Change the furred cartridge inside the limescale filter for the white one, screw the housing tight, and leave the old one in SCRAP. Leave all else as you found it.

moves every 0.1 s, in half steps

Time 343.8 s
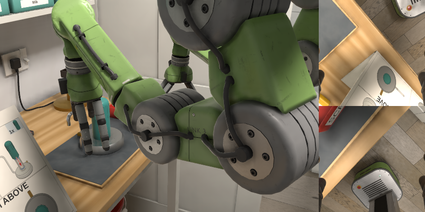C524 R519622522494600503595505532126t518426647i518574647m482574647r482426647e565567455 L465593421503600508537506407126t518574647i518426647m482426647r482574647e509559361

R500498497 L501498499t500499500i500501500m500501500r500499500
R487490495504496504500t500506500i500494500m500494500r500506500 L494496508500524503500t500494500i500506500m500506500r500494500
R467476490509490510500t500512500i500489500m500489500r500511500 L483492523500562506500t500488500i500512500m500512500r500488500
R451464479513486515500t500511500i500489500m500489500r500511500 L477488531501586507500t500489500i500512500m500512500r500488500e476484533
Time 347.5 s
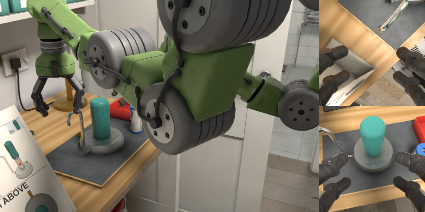C524 R482593474442571540558500582058t518463646i518537647m482537647r482463646e585578423 L440592449500600500597500523060t518538647i518462647m482462647r482538647e488541389

hold
R501498499 B500499500
B501495502
B503486506
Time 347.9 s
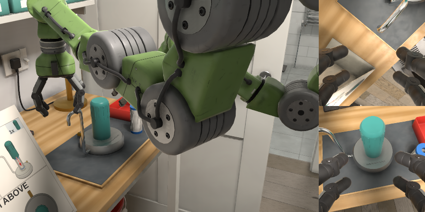C524 R482592475442571540557500582058t518463646i518537647m482537647r482463646e585578424 L441592449500600500597500523060t518538647i518462647m482462647r482538647e489541390

B504476510
B506467514
B508460517
B509453520
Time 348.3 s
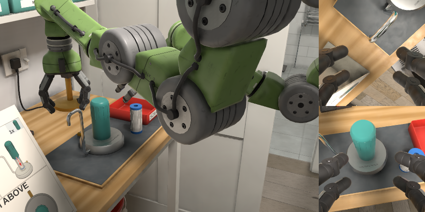C524 R484592483440571538554500584058t518463646i518537647m482537647r482463646e589578436 L444591456500600500596500527060t518538647i518462647m482462647r482538647e495541399

B510448522
B511444524
B512442524
B512441525
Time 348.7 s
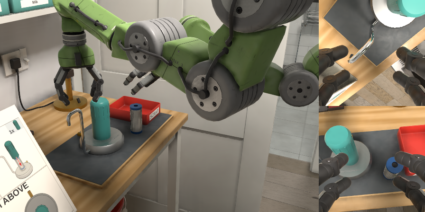C524 R488592499438571534548500588058t518463646i518537647m482537647r482463646e596578459 L450592469500600500594500534060t518538647i518462647m482462647r482538647e504541415

B512442525
B511444524
B510447522
B509452520
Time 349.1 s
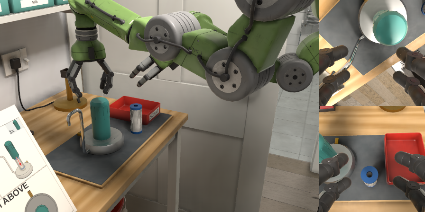C524 R491593516435571529541501591058t518463646i518537647m482537647r482463646e601578484 L455592483500600500591500540060t518538647i518462647m482462647r482538647e513541432

B508459517
B507466514
B505474511
B503484507
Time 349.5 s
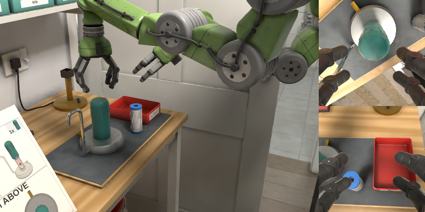C524 R492593526434571526537501593058t518463646i518537647m482537647r482463646e603578499 L457592492500600500590500544060t518538647i518462647m482462647r482538647e517541443

B501493503
hold
hold
hold
